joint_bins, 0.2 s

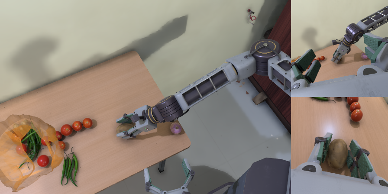R joints 57 52 -74 104 -142 44 42, 686 -165 36, 68 28 -67, 38 -92 0, 48. L joints -6 3 -15 135 53 -57 141, 484 -17 222, 55 -83 -7, -84 -55 -3, 112. Torso joints 252. Camera 458 270 1206, 14 -45 -88, -95 -31 0

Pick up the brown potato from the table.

128 129 128 128 129 128 128 187 128 128 128 128 128 128 128 255 128
